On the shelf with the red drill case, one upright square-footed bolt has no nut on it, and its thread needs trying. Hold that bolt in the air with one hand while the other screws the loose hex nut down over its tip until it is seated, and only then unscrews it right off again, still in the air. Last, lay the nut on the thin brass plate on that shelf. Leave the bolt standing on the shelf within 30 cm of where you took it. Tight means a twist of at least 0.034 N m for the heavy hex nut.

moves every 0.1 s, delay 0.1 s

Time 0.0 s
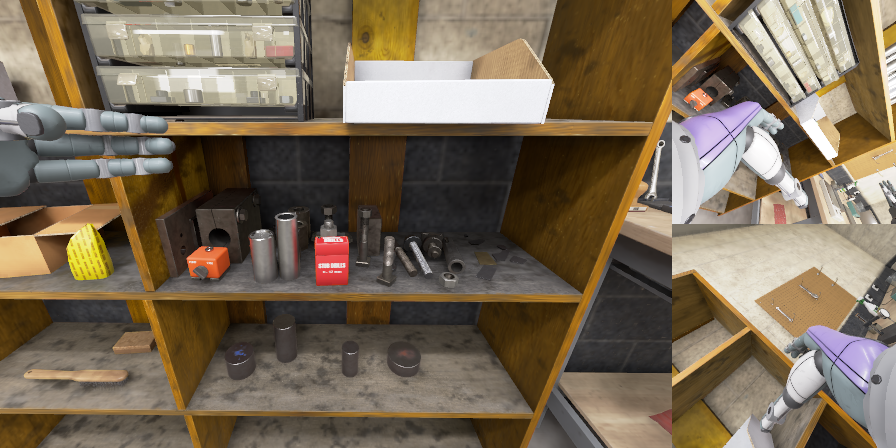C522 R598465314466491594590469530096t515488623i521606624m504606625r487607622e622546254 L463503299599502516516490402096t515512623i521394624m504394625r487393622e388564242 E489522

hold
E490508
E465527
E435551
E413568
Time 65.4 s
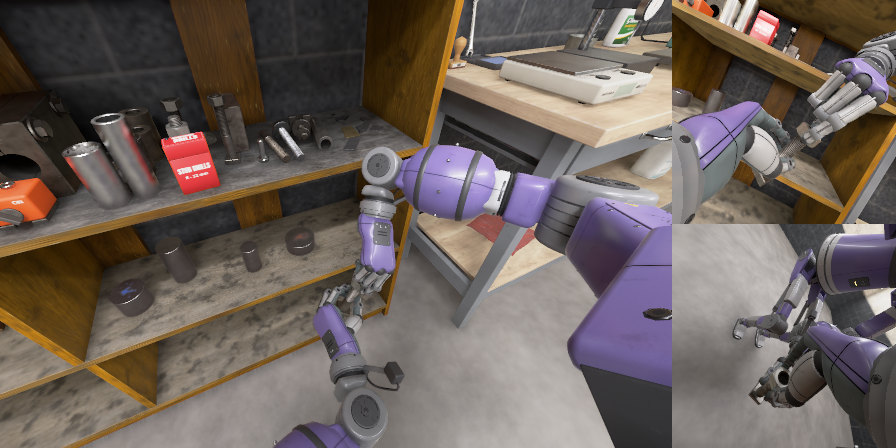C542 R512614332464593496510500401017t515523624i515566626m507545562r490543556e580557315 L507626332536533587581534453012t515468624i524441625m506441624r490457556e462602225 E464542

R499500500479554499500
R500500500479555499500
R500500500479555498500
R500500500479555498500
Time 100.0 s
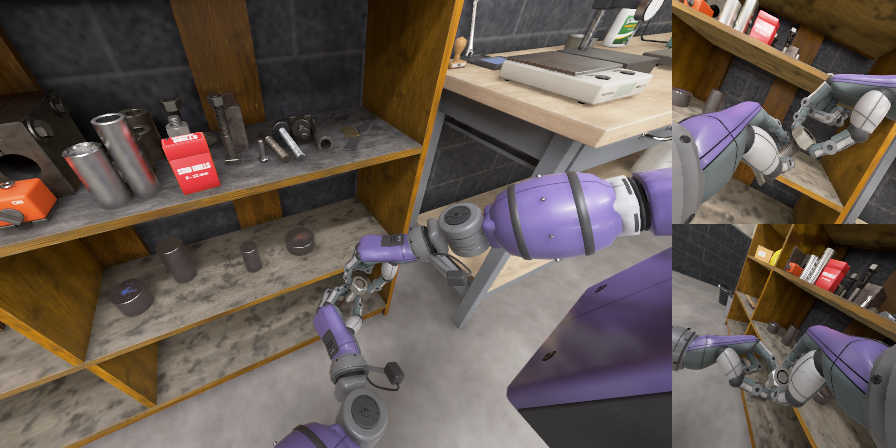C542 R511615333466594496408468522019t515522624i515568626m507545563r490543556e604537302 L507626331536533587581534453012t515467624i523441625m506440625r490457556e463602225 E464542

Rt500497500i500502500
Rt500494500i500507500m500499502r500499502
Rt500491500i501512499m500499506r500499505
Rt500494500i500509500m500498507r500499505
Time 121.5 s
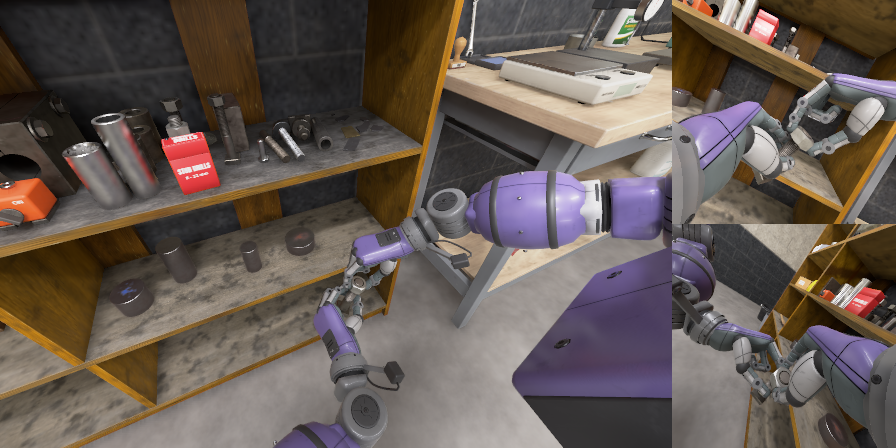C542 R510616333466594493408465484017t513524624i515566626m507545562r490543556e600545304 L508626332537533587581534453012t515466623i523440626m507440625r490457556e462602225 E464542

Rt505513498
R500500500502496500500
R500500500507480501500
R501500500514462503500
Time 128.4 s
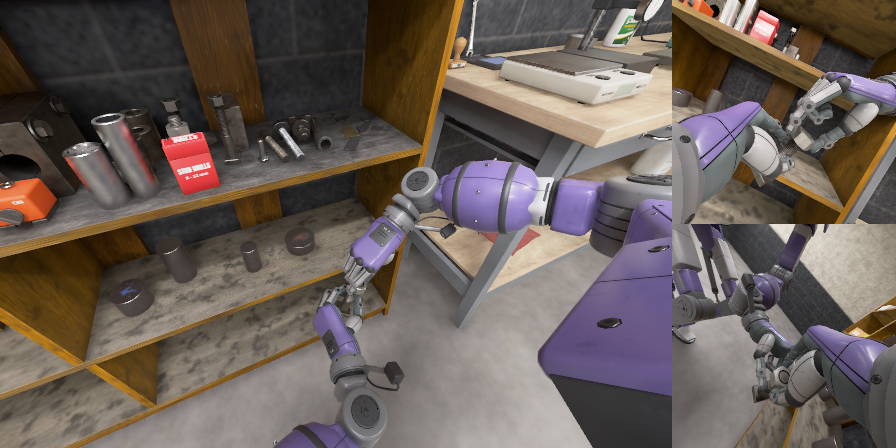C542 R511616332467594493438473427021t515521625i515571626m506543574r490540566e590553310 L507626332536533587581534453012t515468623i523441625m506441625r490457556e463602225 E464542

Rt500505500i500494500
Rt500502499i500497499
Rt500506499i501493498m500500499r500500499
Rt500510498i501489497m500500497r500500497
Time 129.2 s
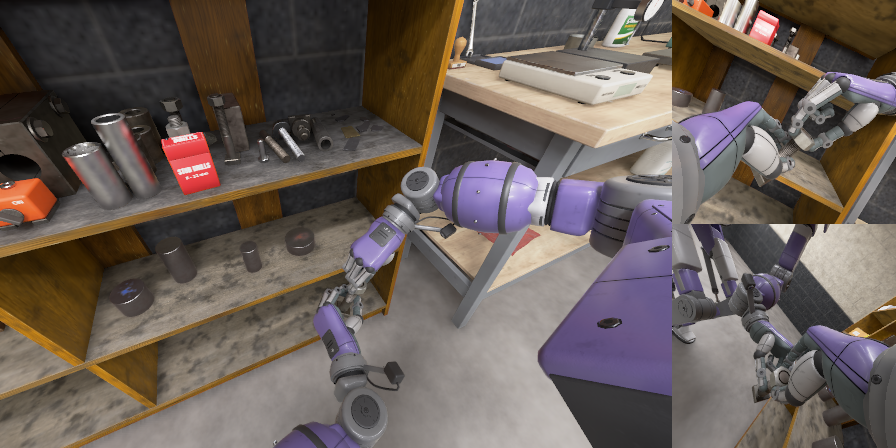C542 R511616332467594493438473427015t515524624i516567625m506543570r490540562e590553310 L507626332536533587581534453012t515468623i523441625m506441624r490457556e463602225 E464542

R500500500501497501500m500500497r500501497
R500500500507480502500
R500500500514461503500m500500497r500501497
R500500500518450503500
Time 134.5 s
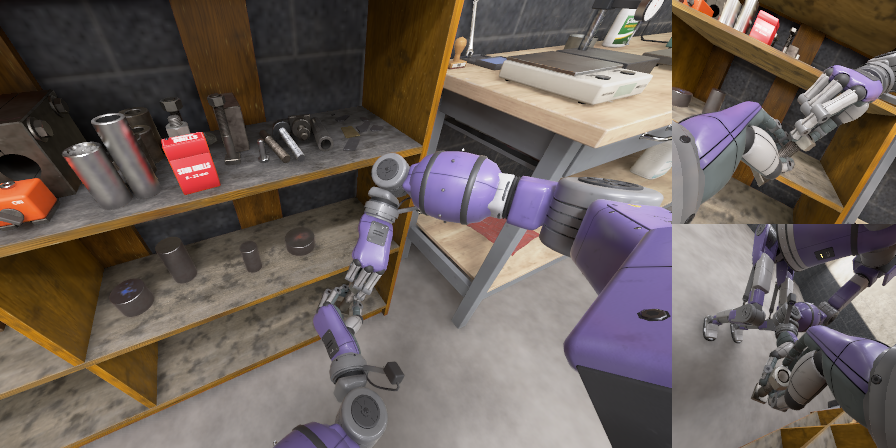C542 R511616333467594493478485404032t515514625i515579626m506544574r490540566e580557315 L507626332536533587581534453012t514468624i523441625m505441625r490457556e463602225 E464542

R500499500486540498500
R500499500492521499500
R500500499498505500500
Lt505476491i499512495
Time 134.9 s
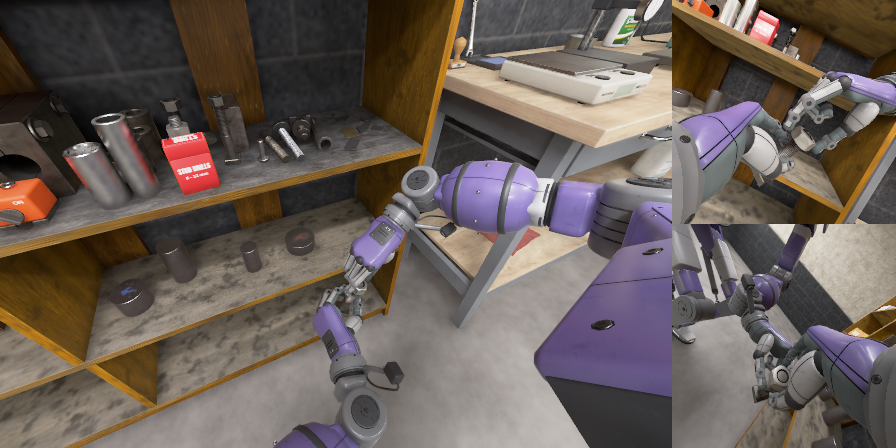C542 R511615333467594492438472427032t515514625i515579626m506544574r490540566e590554310 L507626332536533587581534453012t514468624i523441625m505441625r490457556e462602225 E464542

hold
Rt500505500i500495500
hold
R499500499t500505500i500494500
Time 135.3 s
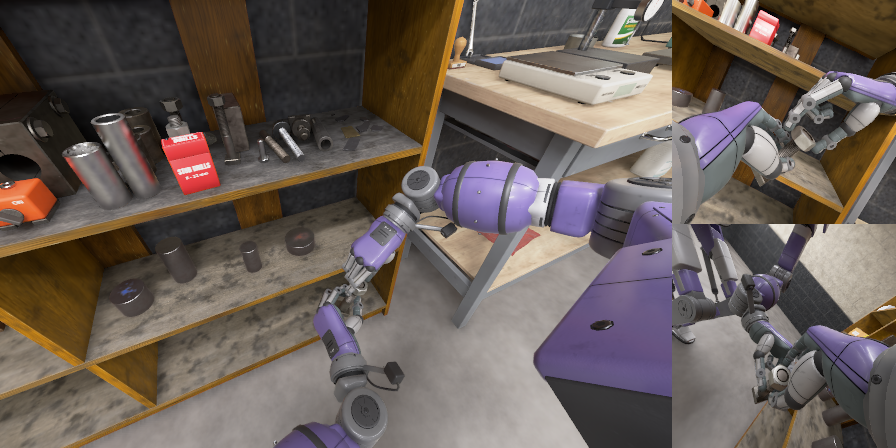C542 R511616333467594493438472427029t515516625i515577626m506544574r490540566e591554310 L507626332536533587581534453011t515468624i524442625m505441624r490457556e463602225 E464542

Rt500504500i500494500
Rt500504500i500499500
Rt500504500 Lt503483494i498507497m501505498
Rt500505500 Lt503484495m501504499
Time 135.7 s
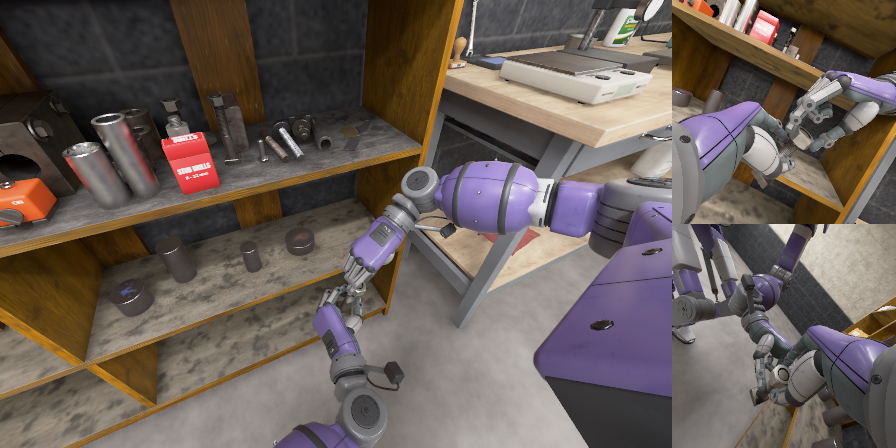C542 R511616332467594493438472427022t515522625i515573626m506544574r490540566e591554310 L507626332536533587581534453011t515468624i524442624m505442624r490457556e463602225 E464542

Rt500505500 Li498507498
Rt500505500 Lm500505498
Rt500505500
Rt500505500
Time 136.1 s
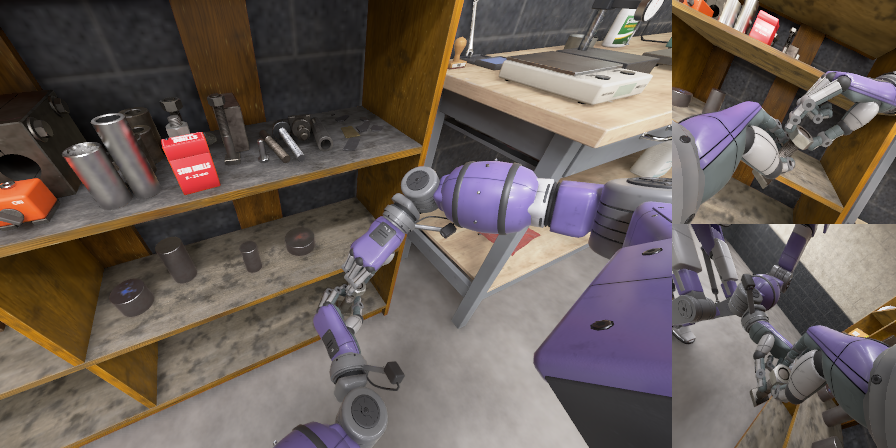C542 R511616332467594493438472427017t515527625i515574626m506544574r490540566e591554310 L507626332536533587581534453011t515468624i523442625m506441624r490457556e463602225 E464542

Rt500501499i500497499
Rt500504498i500492498m500500499r500500499
R500500500t500508497i501487497m500500497r500500497
Rt501511497i501488498
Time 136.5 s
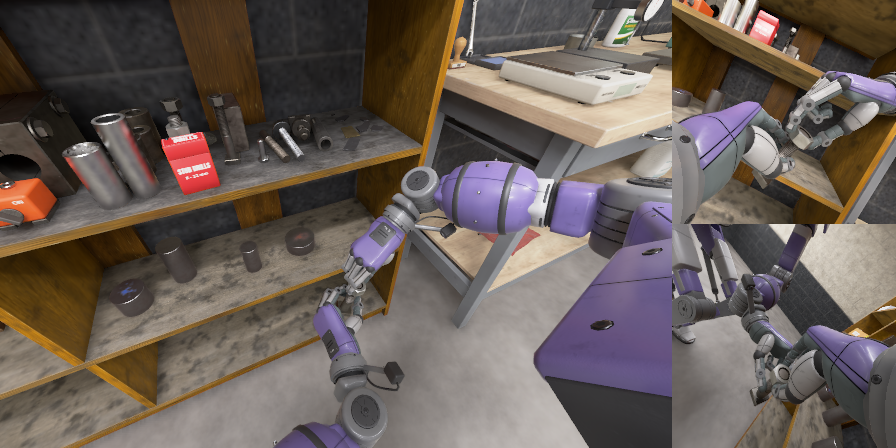C542 R511616332467594493438472427015t515528624i515572625m506544574r490540565e591554310 L507626332536533587581534453011t515468624i523442625m506441624r490457556e463602225 E464542

Rm500500497r500500497
Rm500500497r500500497
Rm500500497
R500500500504489501500m500500497r500501497
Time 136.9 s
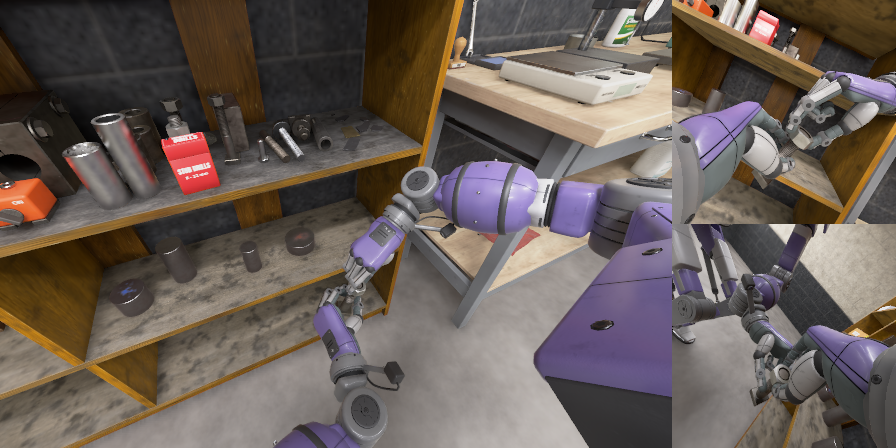C542 R511616332467594493438472427014t515528624i515572625m506544570r490540561e590554310 L507626332536533587581534453011t515468624i523442625m506441624r490457556e463602225 E464542

R501500500511470502500
R501500500517454503500m500500497r500501497
R501500500518449503500
R501500500518448503500m500500497r500501498
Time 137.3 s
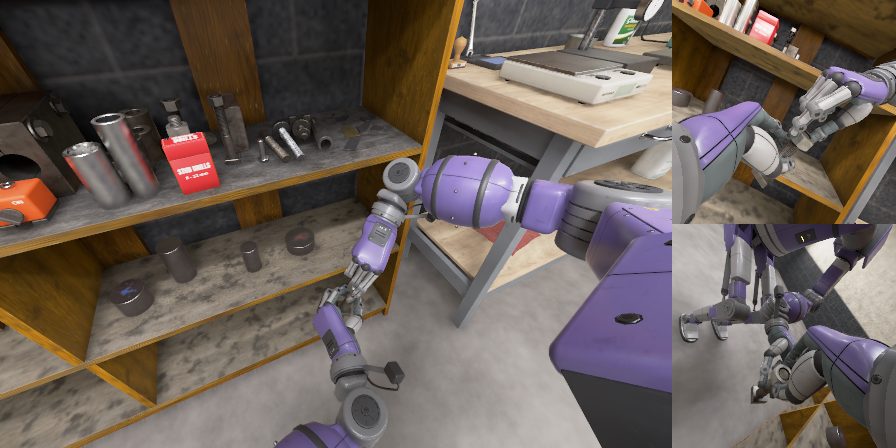C542 R511616332466594493478485404014t515529624i515572625m506544566r490541558e584557313 L507626332536533587581535453011t515468624i523443625m506441624r490457556e463602225 E464542

R501500500518448503500 Lt503481494i499507497
R501500500519448503500e481496510 Lt504479492i499508496m499507497
R501499501519448503500m500501498r500501499 Lt505476491i499509496m499508497
R501499501519448504500 Lt506475490m499509496
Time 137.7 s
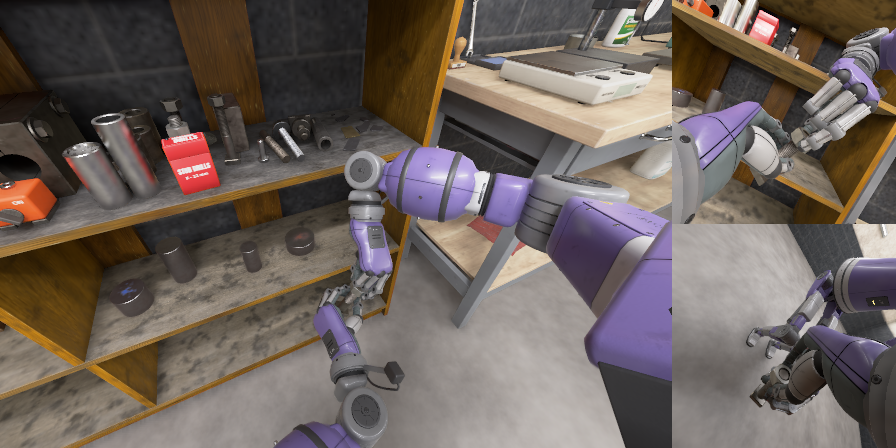C542 R511616332467594493549511414014t515528624i515572625m506544564r490542557e574558318 L507626332536533587581535453010t514467624i523443624m506441624r490457556e463602225 E464542

R500500501518449504500 Li498510496m500510496
R500500501518449503500
R501500500518449503500
R501500500519448504500
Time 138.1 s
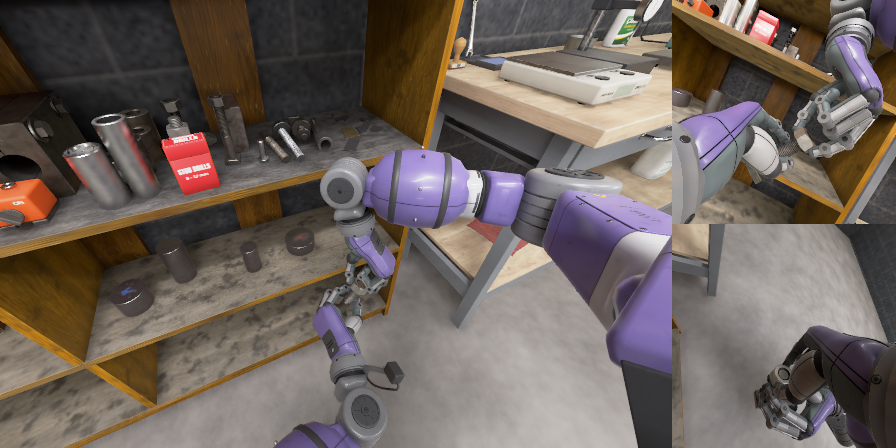C542 R511616333467594493592530474015t515528624i515571625m506545562r490543556e572557319 L507626332536533587581535453008t514466623i524443624m506443624r490457556e463602225 E464542

R501500501519448504500
R500500501519448503500
R500500501518449503500
R501500500514459503500
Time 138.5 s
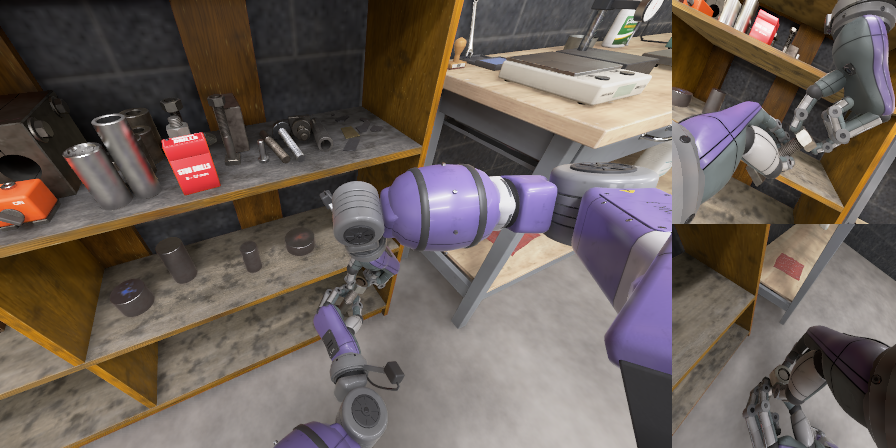C542 R511616333467594493580532551015t515528624i515571625m506545562r490543556e579553318 L507627332536533587581534453008t515466623i524443624m506443624r490457556e463602225 E464542

R501500500507480502500
hold
R500501502501500500500
hold
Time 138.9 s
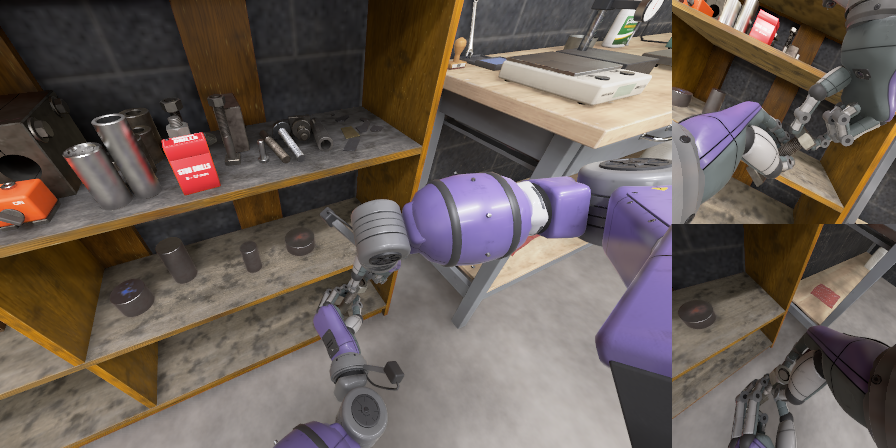C542 R511616333467594493562528574015t515527624i515571625m506545562r490543556e585551315 L507626332536533587581534453008t516466623i524443624m506443624r490457556e463602225 E464542

R501501501
hold
Rt500506499i501495499
Rt499500500i500499500
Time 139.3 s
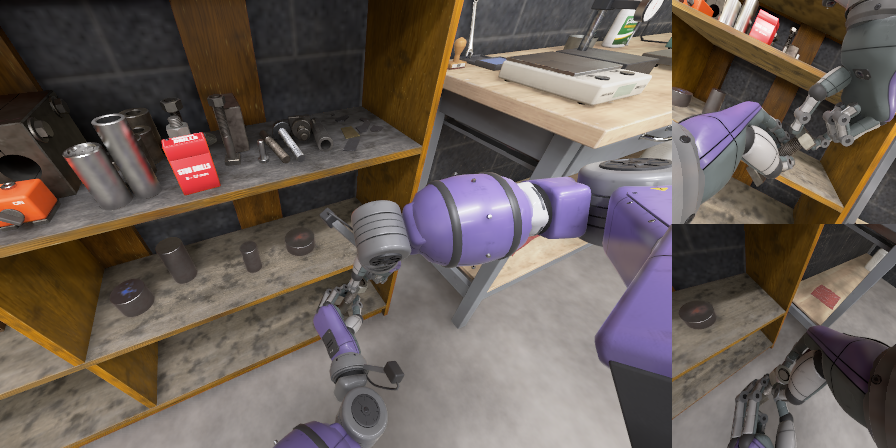C542 R511616333467594493561527574015t515527624i515571625m506545562r490543556e585551315 L507626332536533587581534453008t516466623i524442624m506443624r490457556e463602225 E464542

Rt500499500i500501500
Rt500499500i500502500
Rt501499500i500503500
Rt501499500i500504500
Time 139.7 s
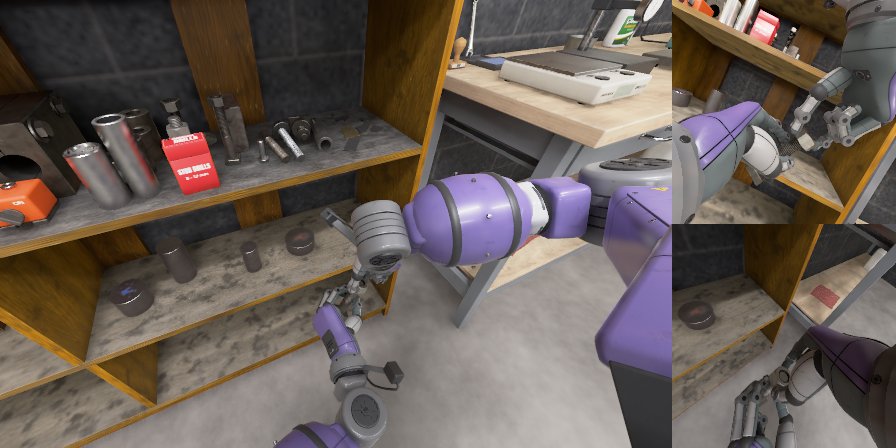C542 R511616333467594493562527574019t515524624i515572625m506545562r490543556e585551315 L507626332536533587581534453008t515466623i524443624m506443624r490457556e463602225 E464542

Rt501490500i500508500m500499504r500499504
Rt500489499i500506500m500499506r500498506
Rt500489499i500503500m500500507r500497507
Rt500497500m500500506r500499505 Lt504477491i498512496m499510496
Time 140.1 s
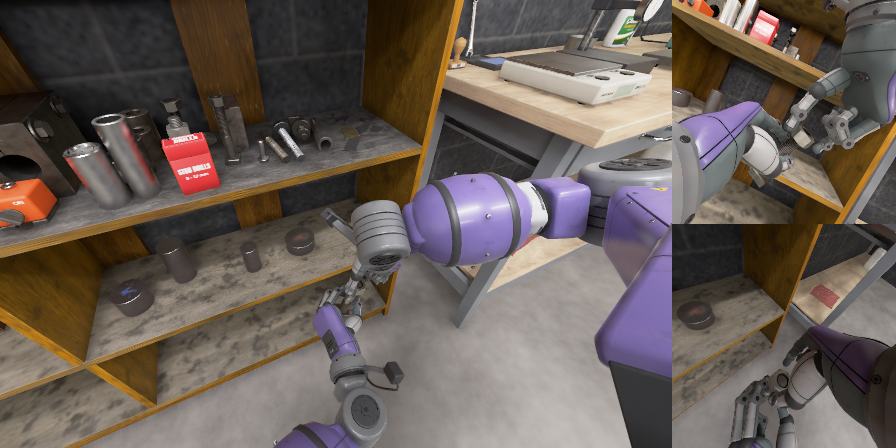C542 R511616333467594493562527573033t515514624i515579625m506544567r490541560e585551315 L507626332536533587581534453004t516463622i523444624m506444624r490457556e463602225 E464542

Rt500501500m500500506r500500504 Lt502486495i498511496m500506497
R499499499t500503500 Lt501487495i498509497m500504498
R499499498496512499500t500505500e491501506 Lt500493498i499506498m500501500
R500499499488533498500t500505500 Lt501490497i499507498m500502500
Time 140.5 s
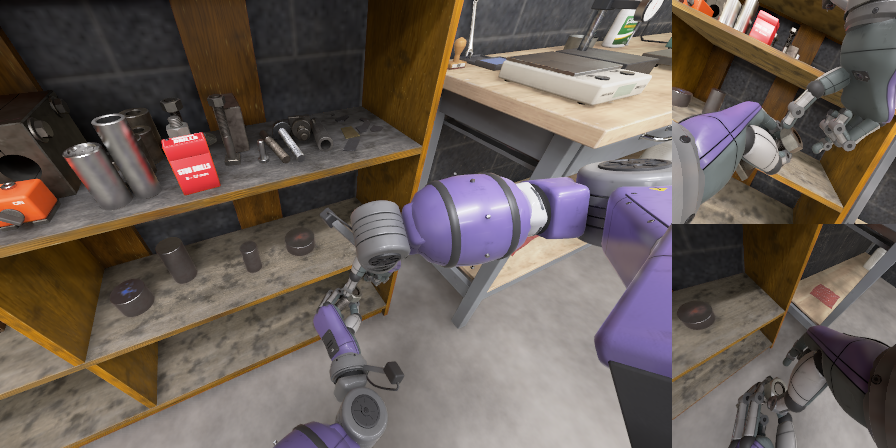C542 R511616333467594493563528573035t515511624i515579625m506544574r490541565e585551315 L507626332536533587581534453000t516456621i523447623m506450621r490457556e463602225 E464542

R500500500483549497500 Lt501488495i499509497m500503499
R500500500480555496500t501505500 Lt502485493i498510496m500505497
R500500499480556495500
R500500499480555496500t501500500 Lt502483493i498511496m499506497
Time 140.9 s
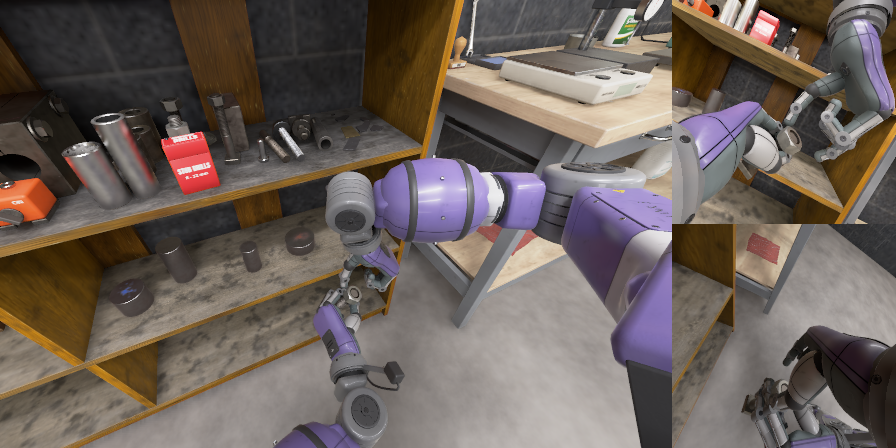C542 R511615332466594493593534510031t515516624i515579625m506544574r490541565e576554319 L507626332536533587581534453000t516456621i523448624m506450622r490457556e463602225 E464542

R500500499480556496500t500498500
R500499500480555496500e496503500
R500500500480554496500 Lt502482492m500506497
R499500500481555496500 Lm500507497
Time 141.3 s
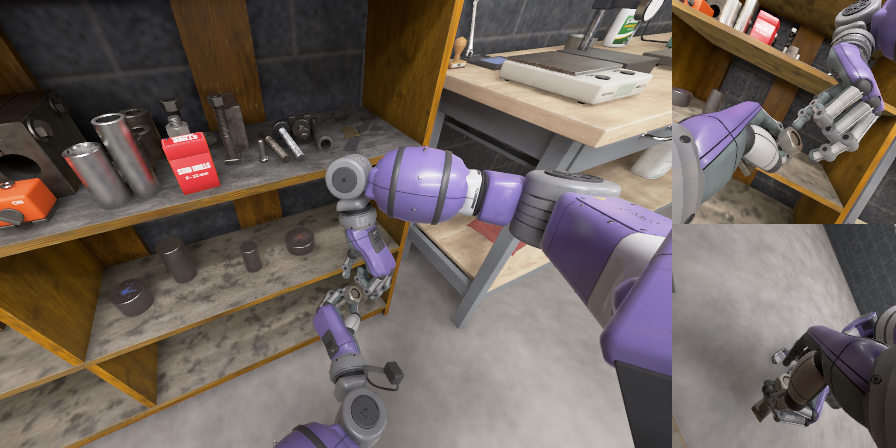C542 R511615332467594493571520432032t515514624i515579625m506544574r490541565e572557319 L507626332536533587581534453000t516456622i524449624m505451622r490457556e463602225 E464542

R500500499481555496500 Li496511495
R500499499481555496500
R500500500481554497500 Lt502481491
R500500500481555497500 Li497512495
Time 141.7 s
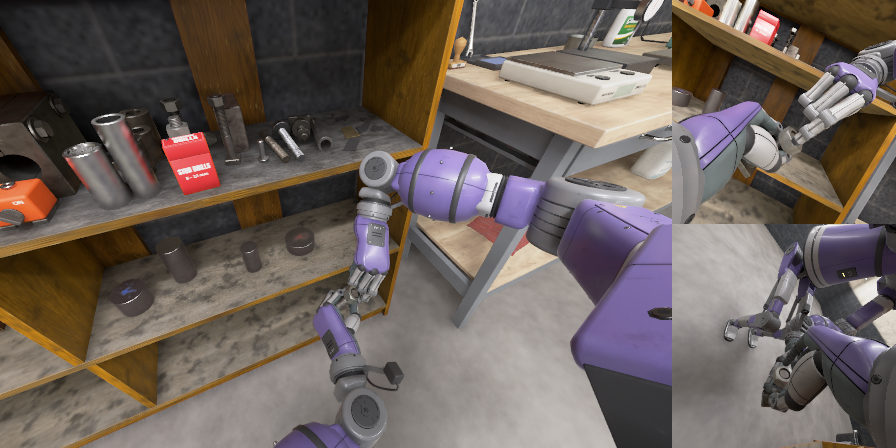C542 R511616332467594493501493400032t515514624i515579625m506544574r490541565e577558317 L507626332536533587581534453000t516456622i523448624m506452622r490457556e463602225 E464542

R501500500480556496500
R500500500480555496500
R499500500481554497500
R499500499481555497500
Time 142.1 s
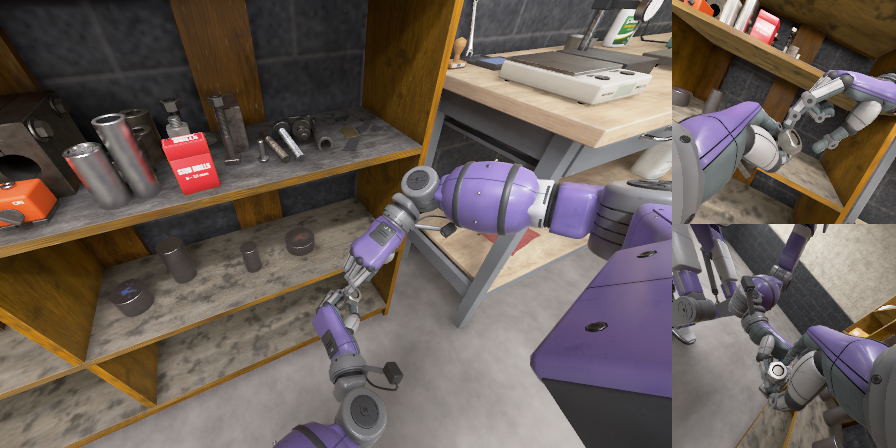C542 R511616332467594492430471434032t515514624i515580625m506544574r490541565e591554310 L507626332537533587581534453000t516456622i523448625m506452622r490457556e462602225 E464542

R500500499481555497500
R500500499481554496500 Lm499507496
R501501499485544497500
R500500499493522499500
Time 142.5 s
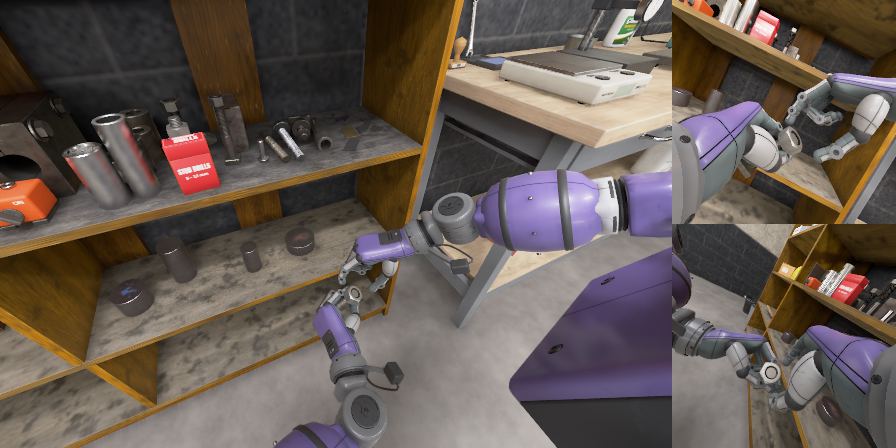C542 R511615333467594493406468511032t515514624i515579625m506544574r490541565e602541303 L507626332536533587581534453000t516456622i523448625m507452622r490457556e463602225 E464542

Li497511495
R499500499500500500500
hold
hold
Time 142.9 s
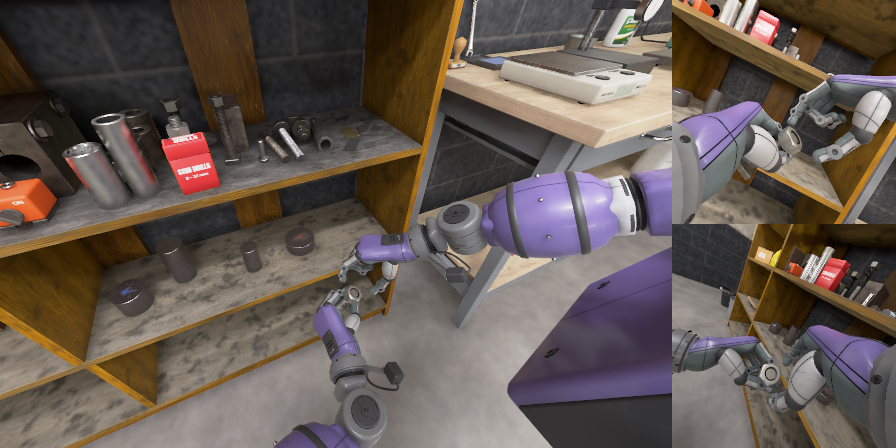C542 R511616332467594493408469523032t515514624i515579625m506544574r490541565e603538302 L507626332536533587581534453000t516456622i522448625m507452622r490457556e463602225 E464542

hold
R501498499501500502500t500502500i500498500
R502496498502500504500t500506500i500494500m500500499r500500499
R503495497503501507500t500502500i500499500m500500501r500500501 Lt502480491i499512496
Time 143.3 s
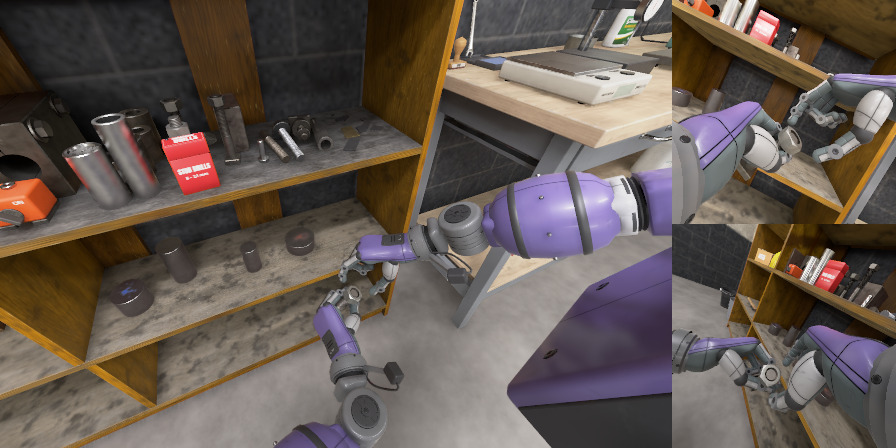C542 R511615332465593494408467522031t515515624i515578625m506544574r490541565e603537302 L507626332536533587581534453000t516456622i522448625m507452622r490457556e463602225 E464542

R503496496504502508500t500506500i500495500m500500499r501500500
R503498494505503509500t500499500i500501500m500500501r500500501
R500500491505503510500t500499500 Li497511495m498508496
R499501491505503510500 Lt502479490
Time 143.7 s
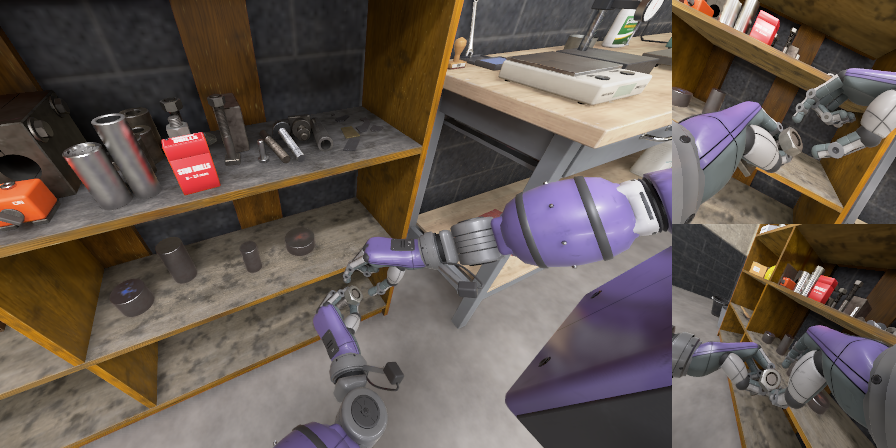C542 R512614330454589500413456523025t515519624i515575625m506544574r490541566e604534301 L507626332536533587581534453000t516456622i524448625m507452622r490457556e463602225 E464542

R499501494504502507500 Lm499507496
R499500496506495504500 Lt503479490i497510496
R499500498512483501500
R500500500517475499500
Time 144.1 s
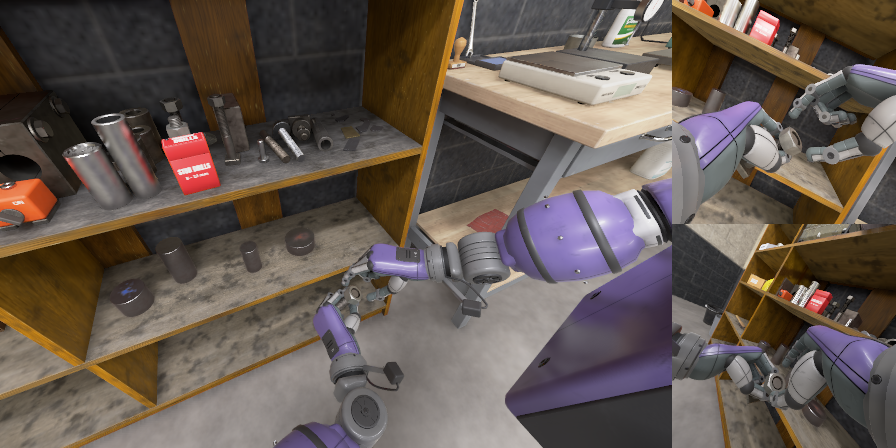C542 R511614328446584505417446515028t515517624i515576625m506544575r490541566e605535301 L507626332536533587581534453000t516455622i523448625m504453622r490457556e463602225 E464542

R500500500520469498500
R500500499522464497500
R501501499525460496500
R502501500526459496500e487516511
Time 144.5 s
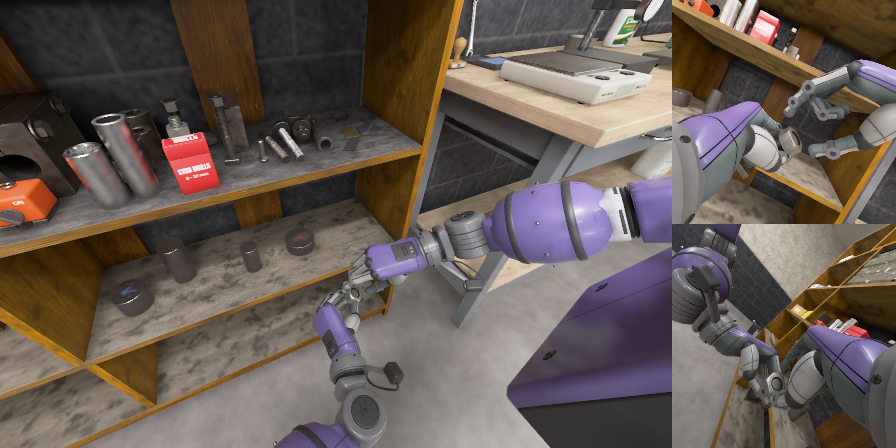C542 R511613328446584505421452461028t515517624i515576625m506544575r490541566e603540302 L507626332536533587581534453000t516455622i523448625m504453622r490457556e463602225 E464542

R502501500526459496500
R501501500527458497500
R500501500526459497500
R500500500526459497500
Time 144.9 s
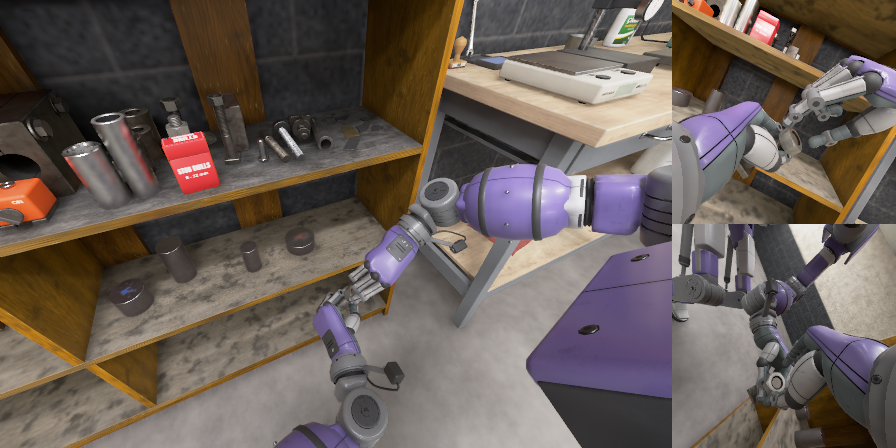C542 R512614327446584505459479411028t515517624i515576625m506544575r490541566e597547307 L507626331536533587581534453000t516455622i523448625m504453622r490457556e463602225 E464542

R499502501520469497500
R497506501510485498500
R495508500
R495508500500500500500
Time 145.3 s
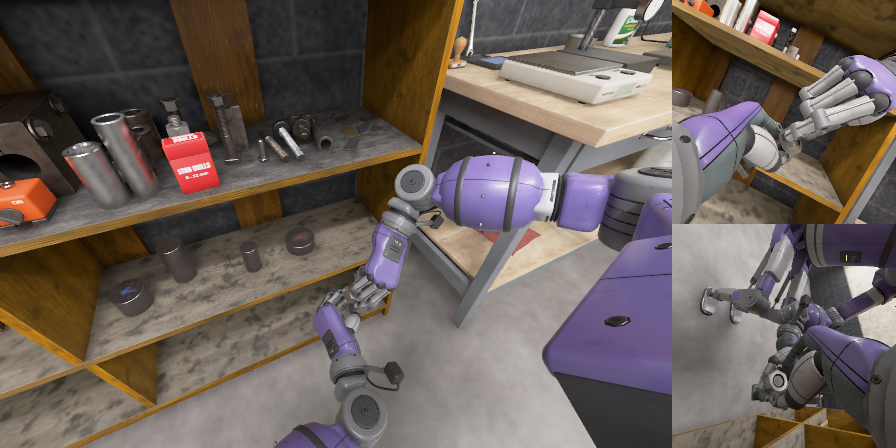C542 R511615328447585505492501400028t515517624i515576625m506544575r490541566e592551310 L507626332536533587581534453000t516455622i523448625m504453622r490457556e463602225 E464542

R495506500 Lt502479490i498512495
R497505500
R497503500
R499502500
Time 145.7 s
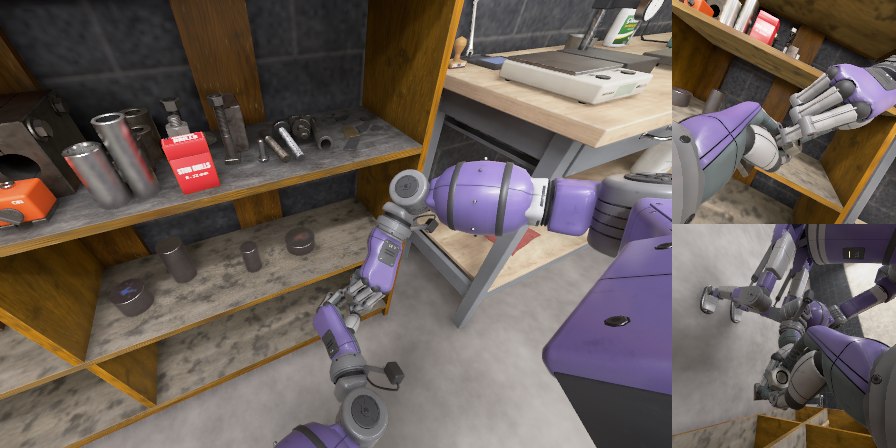C542 R509618328447585505492501400028t515517624i515576625m506544575r490541566e590553311 L507626332536533587581534453000t516455622i524448625m504453622r490457556e463602225 E464542

R499501500
hold
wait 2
Rt500505500i500495500
hold
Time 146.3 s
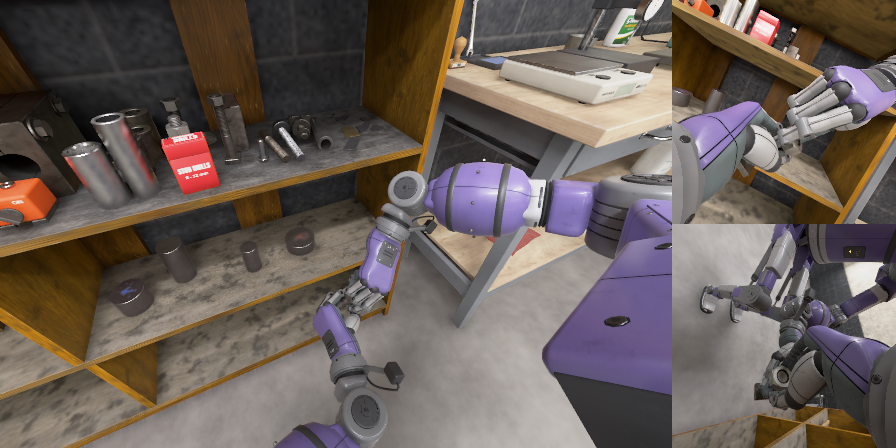C542 R509618328447584505492501400028t515517624i515576625m506544575r490541566e589553311 L507626332536533587581534453000t516455622i524448625m504453622r490457556e463602225 E464542

Ri500495500
Rt500504500i500495500
Ri500495500 Lm501508496
Rt500503500i500495500
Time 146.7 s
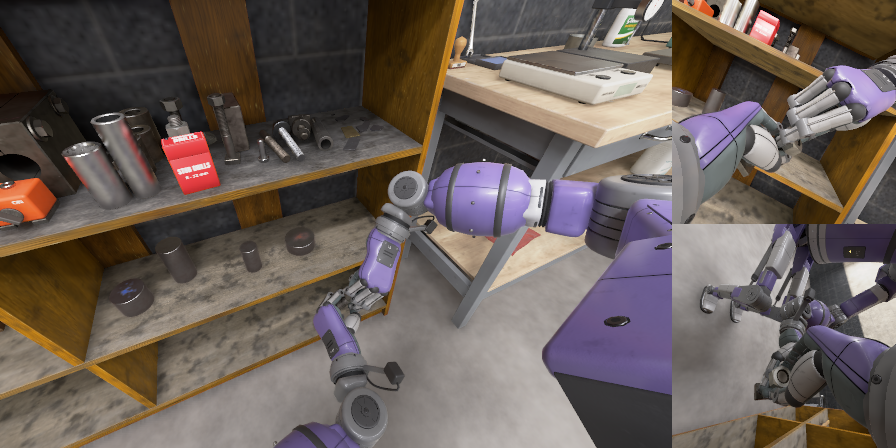C542 R509618328447584505492501400019t515523624i515570625m506544575r490541566e589553311 L507626332536533587581534453000t515455622i524448625m504453622r490457556e463602225 E464542

Rt500499500i500498500
Rt500508498i501492498m500500499r500500499
Rt501517496i502484495m500500497r500500497
Rt502523494i503478493
Rm500500497r500500497
Rt502522494i503478493m500500497r500500497
